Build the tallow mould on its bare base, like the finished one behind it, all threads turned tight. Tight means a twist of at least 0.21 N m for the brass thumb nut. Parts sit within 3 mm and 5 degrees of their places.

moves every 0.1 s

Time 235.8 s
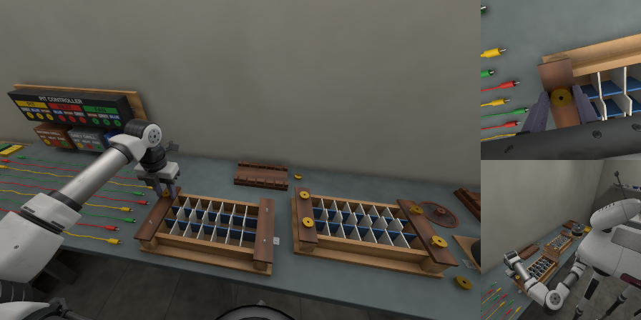C539 R439616350500600500599499484037e414572265

R500500500500479500500
R500501500500459500500
R500500500500448501500
R500500500500446501500
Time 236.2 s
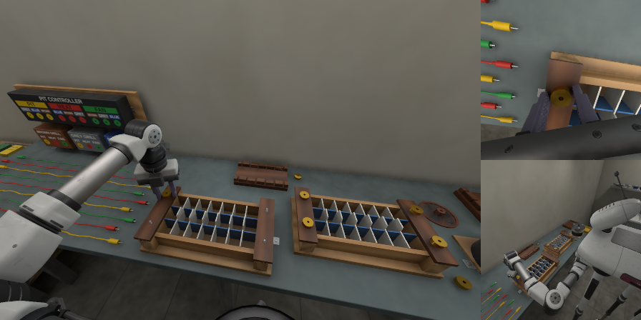C539 R439616350500600499595500531037e415571265

R500500501500446500500
R500500500501446500500
R500500500500446500500
R500500500500446500500
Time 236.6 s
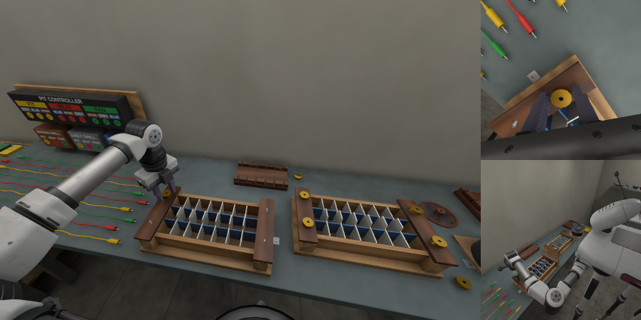C539 R439616350500600499546501589037e415567264

R500500501500446500500
R500500500501446500500
R500499499501446500500
R500500499500446500500
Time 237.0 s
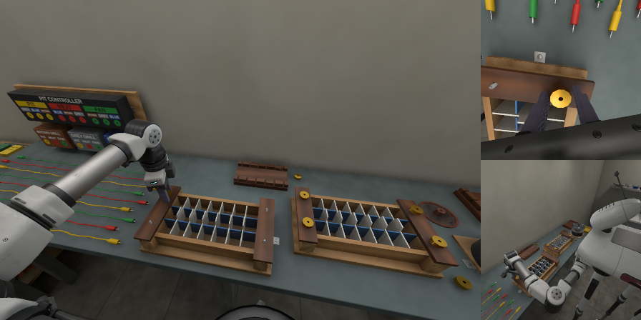C539 R439616350500600500471500596037e415564264

R500500500500446500500
R500500501500446500500
R500500500500446500500
R500500500500446501500
